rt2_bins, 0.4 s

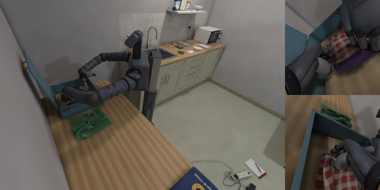R 494 68 856, 1 -7 -100, -19 98 -7, 9, tips 14 36 123, 21 58 125, 5 61 125, -13 59 122, -28 63 110. L 616 153 857, 4 -6 -100, -60 80 -7, 11, tips 16 -35 124, 21 -62 126, 5 -61 125, -13 -61 122, -29 -63 110. Base. Camera 99 1082 1690, -10 -78 -62, -99 5 9

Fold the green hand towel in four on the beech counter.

0 122 135 129 132 128 129 184 128 128 128 128 129 128 128 129 129 129 131 127 129 131 127 122 136 129 133 130 128 185 129 128 128 128 129 127 127 127 127 128 127 128 128 126 128 128 128 128
